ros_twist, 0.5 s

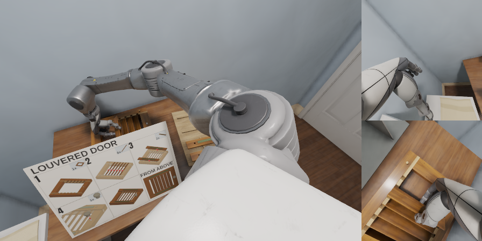R 638 -255 47, -39 -58 -72, 41 60 -69, 18, tips 15 26 134, 17 71 135, 7 49 68, -11 46 61. L 583 306 578, 0 0 -100, -100 0 0, 104, tips 9 10 133, 25 -112 135, 6 -113 135, -11 -113 131. Base. Head -54 50. Camera 102 -61 691, 38 -52 -77, -81 -59 0

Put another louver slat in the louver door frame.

right_twist: {linear: {x: 0.013, y: 0.019, z: -0.023}, angular: {x: 0.00, y: 0.00, z: 0.00}}
right_gripper: {position: 0.002}
right_thumb: {thumb_x: 0.000, thumb_y: 0.000, thumb_z: 0.000}
right_index: {index_x: 0.000, index_y: 0.000, index_z: 0.000}
right_middle: {middle_x: 0.000, middle_y: 0.000, middle_z: 0.000}
right_ring: {ring_x: 0.000, ring_y: 0.000, ring_z: 0.000}
left_twist: {linear: {x: 0.000, y: 0.000, z: 0.000}, angular: {x: 0.00, y: 0.00, z: 0.00}}
left_gripper: {position: 0.104}
left_thumb: {thumb_x: 0.000, thumb_y: 0.000, thumb_z: 0.000}
left_index: {index_x: 0.000, index_y: 0.000, index_z: 0.000}
left_middle: {middle_x: 0.000, middle_y: 0.000, middle_z: 0.000}
left_ring: {ring_x: 0.000, ring_y: 0.000, ring_z: 0.000}
cmd_vel: {linear: {x: 0.000, y: 0.000}, angular: {z: 0.000}}
head: {pan: 0.00, tilt: 0.00}
